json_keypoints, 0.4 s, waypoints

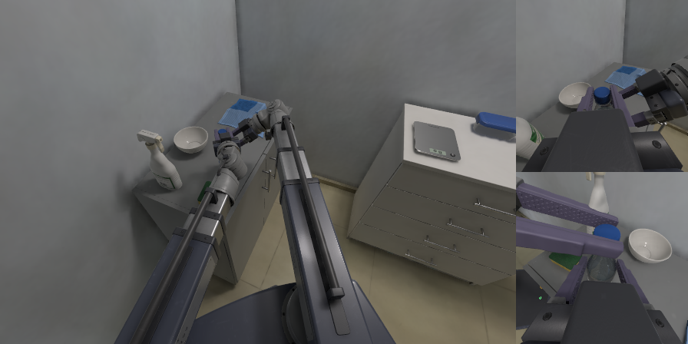R 656 -140 142, 16 81 -56, 98 -19 0, 56. L 657 -141 214, 96 -11 -26, -11 -99 0, 30. Camera 32 -29 733, 60 -24 -77, -37 -93 0
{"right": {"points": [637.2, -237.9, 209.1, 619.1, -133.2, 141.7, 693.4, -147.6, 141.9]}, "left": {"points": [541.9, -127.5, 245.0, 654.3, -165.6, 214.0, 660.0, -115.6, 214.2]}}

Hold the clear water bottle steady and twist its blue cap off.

{"right": {"points": [637.7, -236.8, 209.0, 622.2, -132.5, 141.7, 691.7, -146.2, 141.8]}, "left": {"points": [541.9, -149.9, 245.1, 658.3, -150.0, 214.2, 656.6, -130.1, 214.3]}}
